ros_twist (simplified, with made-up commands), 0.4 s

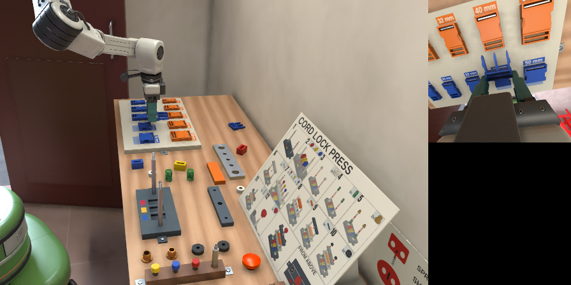R 525 -279 66, 0 0 -100, -50 -86 0, 53. Base. Camera -237 -1383 681, 61 63 -47, 74 -67 6

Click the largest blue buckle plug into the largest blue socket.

twist: {linear: {x: -0.248, y: -0.046, z: -0.006}, angular: {x: -0.02, y: 0.00, z: 0.05}}
gripper: {position: 0.045}
cmd_vel: {linear: {x: 0.000, y: 0.000}, angular: {z: 0.000}}
